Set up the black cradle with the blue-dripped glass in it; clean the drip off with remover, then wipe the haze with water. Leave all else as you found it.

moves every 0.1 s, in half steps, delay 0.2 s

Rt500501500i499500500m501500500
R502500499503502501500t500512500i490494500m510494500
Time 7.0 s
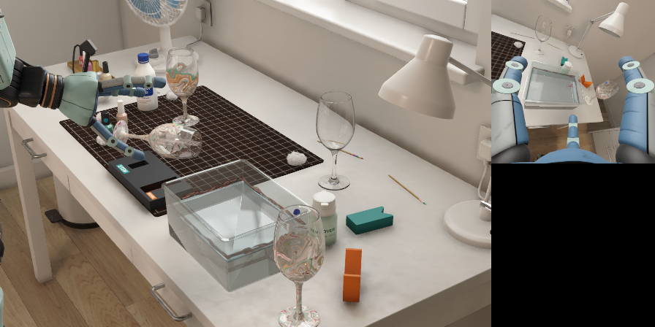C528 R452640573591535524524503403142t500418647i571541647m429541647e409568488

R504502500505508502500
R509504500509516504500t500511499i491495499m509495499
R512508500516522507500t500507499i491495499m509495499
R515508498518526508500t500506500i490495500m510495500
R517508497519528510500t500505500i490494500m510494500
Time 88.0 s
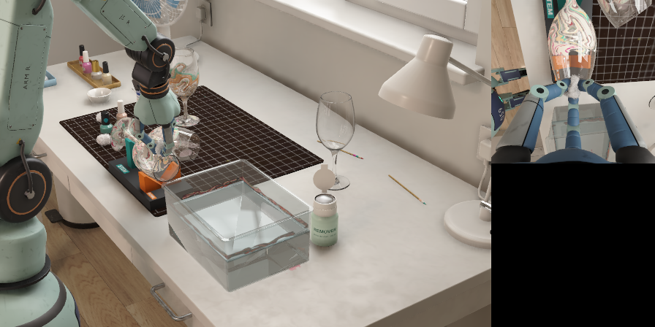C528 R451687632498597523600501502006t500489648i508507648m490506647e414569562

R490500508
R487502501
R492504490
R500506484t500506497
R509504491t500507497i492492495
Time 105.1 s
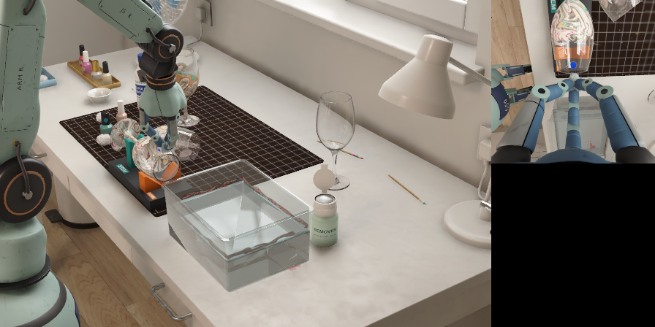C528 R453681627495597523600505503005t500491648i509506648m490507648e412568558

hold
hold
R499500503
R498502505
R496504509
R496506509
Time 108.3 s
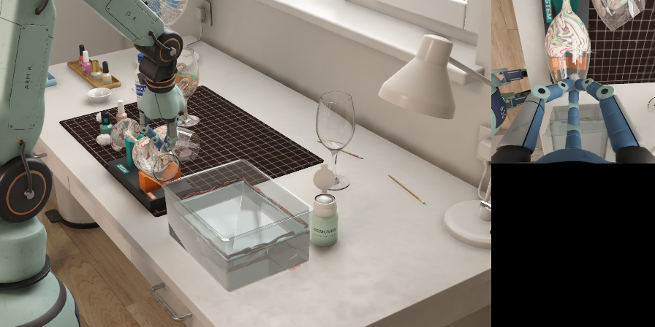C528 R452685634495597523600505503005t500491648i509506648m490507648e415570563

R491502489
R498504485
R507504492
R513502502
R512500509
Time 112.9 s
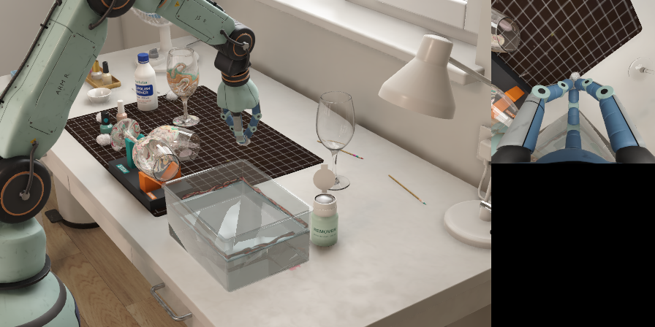C528 R496691653505597523580510440005t500491648i509506649m490507648e439587585

R574526546503536501500
R567524543503536501500
R558528539502534499500
R551538534500528500500
R534552524500518500500
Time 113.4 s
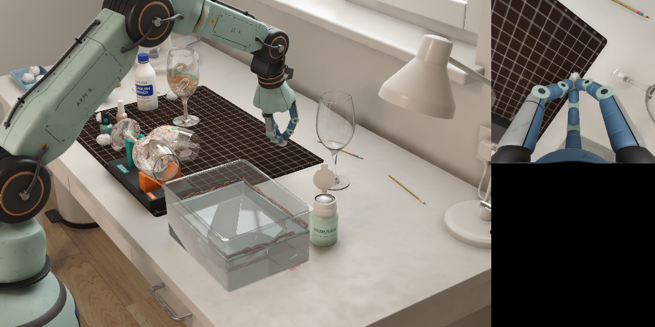C528 R517698666511597521555512417004t500491648i509506648m490507648e451605596

R518562515502508499500t500507497
R507554508i492494496m508494496
R502538503
R501520502t500507497
hold
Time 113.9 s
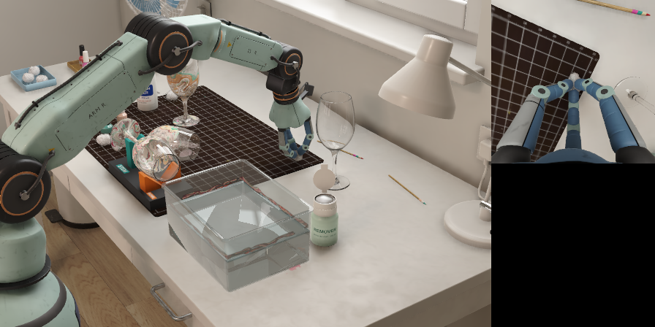C528 R525712672514597520542512410005t500491648i509506648m490507648e458620603

R500500500
hold
Rm507495496
R499500498t500499498i499499497m501498497
R501500497t500485499i511506498m489505498
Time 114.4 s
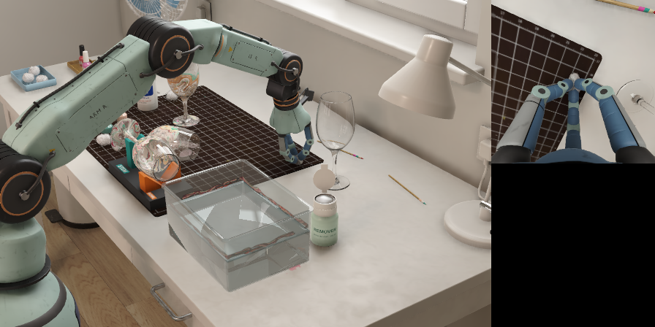C528 R525714672514597520543512410005t500491648i509506649m490507649e458621603

Rt500477499i519510498m482510498
Rt500477499i521511499m481511499
R500498500t500487499i514508500
Ri506504500m494503500
hold
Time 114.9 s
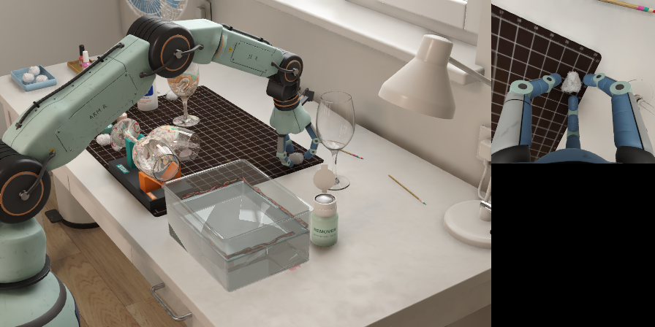C528 R525714672514597520543512410045t500468647i526515647m474515646e458621603

hold
R499482498
R495462496499500498500
R485444497499498498500
R468436504497496499500t500499500i501500500m499501500
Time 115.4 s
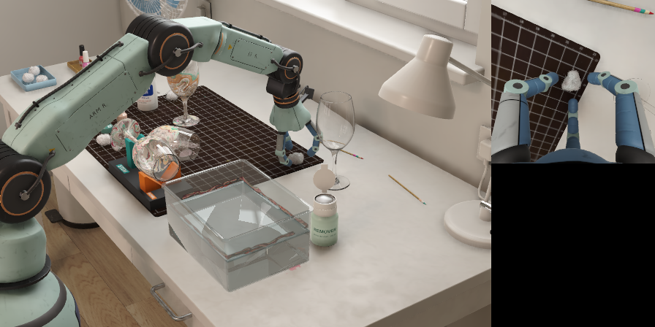C528 R525711672514597520543512410052t500466646i529517647m470517646e458620603

R442440514496490497500
R417448523496484497500
R404452528495484498500
R400456530494484497500
R400462530495484498500
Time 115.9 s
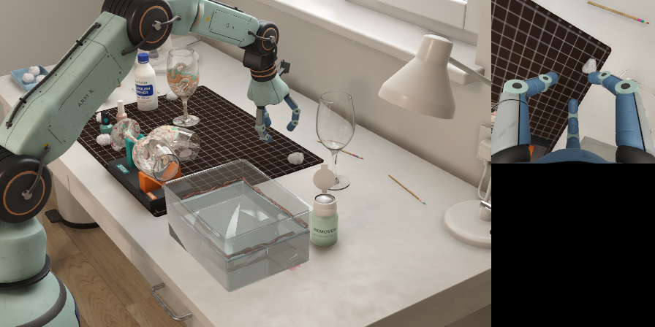C528 R510696675515597519551509414054t500465646i530517647m470518646e449606601

R397468530495484498500
R396474531495486498500
R396480531495486498500
R394484532495486498500
R394488532496488500500
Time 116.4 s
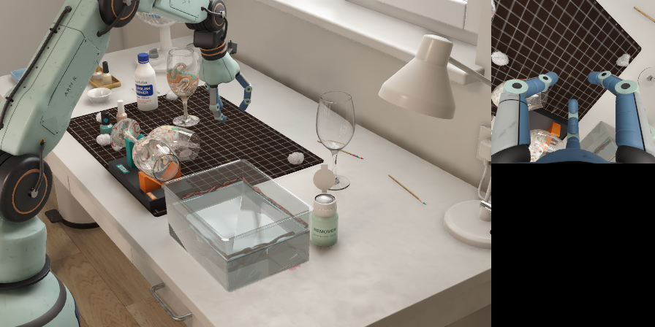C528 R482687683515598516562503422054t500465646i530517647m469518646e435595601

R397490532497488499500
R394492532496486497500
R394496532496486497500
R392500533496488500500
R394506532496488500500
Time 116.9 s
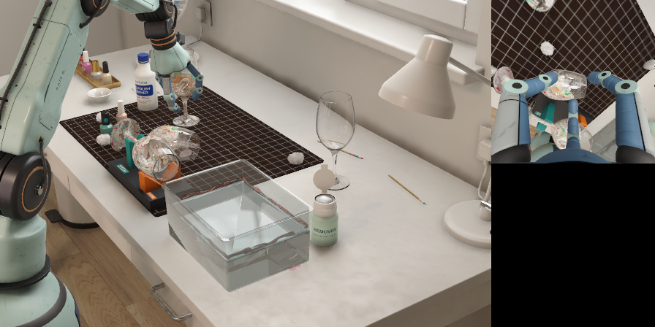C528 R453684691516598514572498430054t500465646i530517647m469518646e423591603

R394510532496486497500
R395516533496484497500
R398524531495484498500
R400530530495482498500
R404536528495482498500
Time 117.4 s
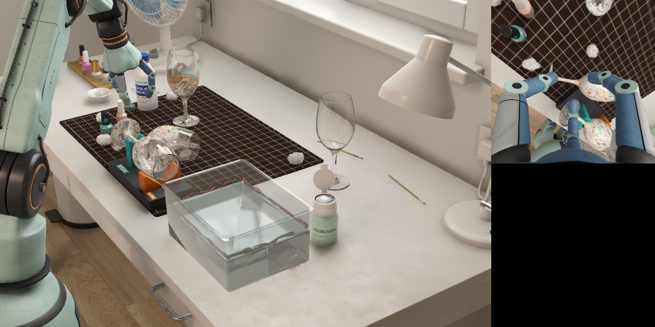C528 R423687699516598512580494441054t500465646i530517647m469518646e412593610

R420544524496486497500
R441550521497488499500
R468550513
R494540506500498500500
R503522501
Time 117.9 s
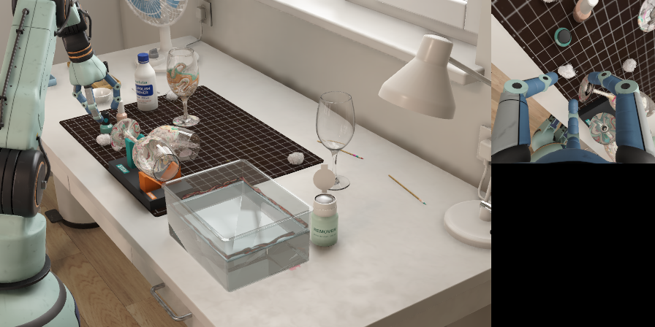C528 R402698706517598510587490453054t500465646i530517647m469518646e402601619

R502508499
hold
hold
hold
R499512498t500504500i497498500m504498500
R499528494501500502500
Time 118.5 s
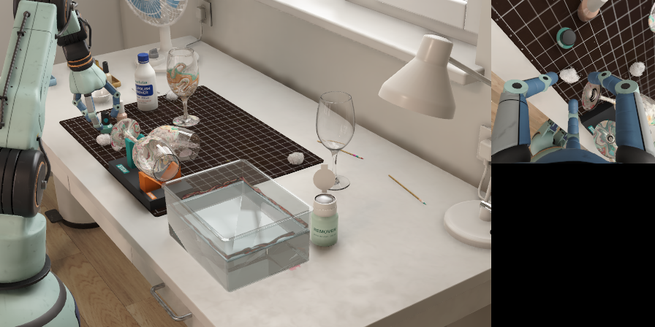C528 R402703706517598510587490453054t500465646i530517647m469518646e401604621

R499542494t500501500i498499500m501499500
R503548496t500504499i494496498m505497499
R503542501t500499500i499500500m499500500
R503530501t500503500i496498499m504498499
R502514499t500499501i501501501m499500501
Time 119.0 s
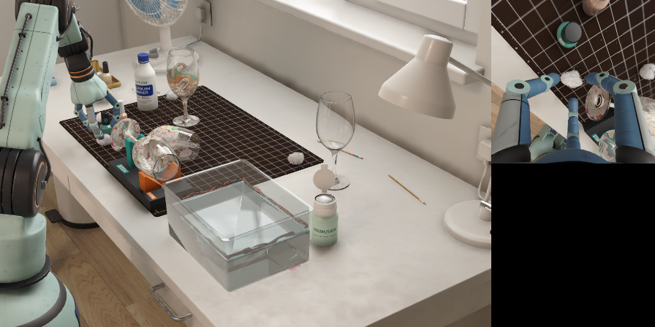C528 R402711705516598510588491453047t500468646i527515646m473516646e402606623

Rt500503499i497498499m504498499
R500500500t500500501i502501501m499501501
Rt500504500i497498500m504498500
Ri497498501
Rt500505500
Rt500505500i496498500m504498500
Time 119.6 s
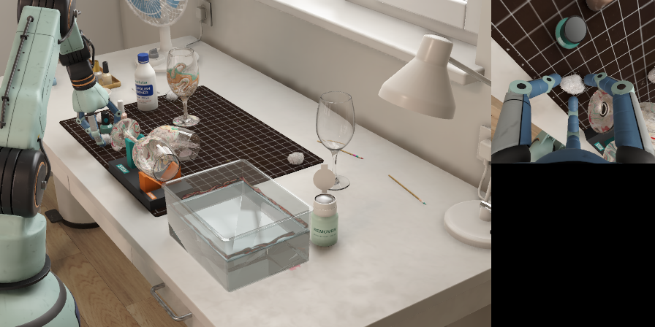C528 R402715705516598510587491452042t500471647i525514646m475515646e402608624

Ri495497500m503498500
Rt500505500i495497500m504498500
Rt500505500i496497500m504498500
Rt500505500i495497500m504498500
Rt500505500i495497500m504498500
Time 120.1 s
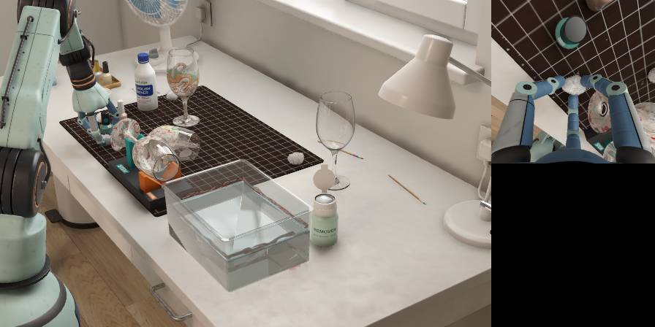C528 R402715705516598510587491452028t500478646i518510647m480512646e402608624

Rt500505500i495497500m504497500
Rt500505500i495497499m504497500
Rt500505500i494497499m504497500
Rt500505500m504497500
Rt500505500i495498500m505497500
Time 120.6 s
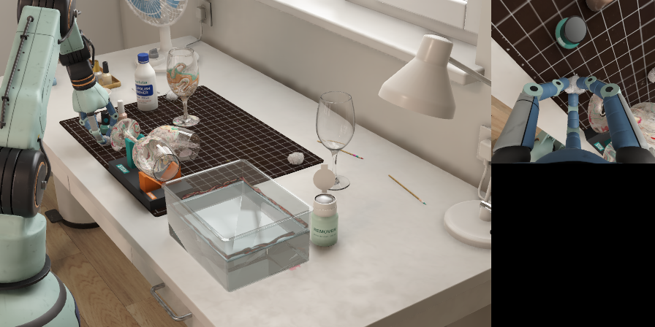C528 R402715705516598510587491452015t500485647i512507647m485509647e402608624

Rt500506500i495497500m505497500
Rt500506499m506497499
Rt500507499i494496499m507496499
Rt500507499i493496499m507496499
Rt500502499m507495499
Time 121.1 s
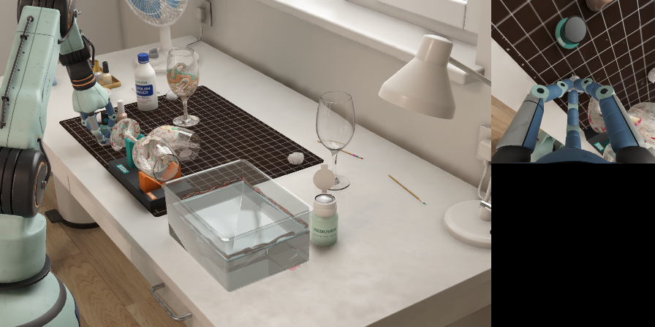C528 R402715705516598510587491452004t500491648i508505648m490506648e402608624

Rt500505498i495496497m505497497
Rt500509496i490493494m510493494
Rt500513494i486492491m514492491
Rt500514493i483490489m516490490
hold
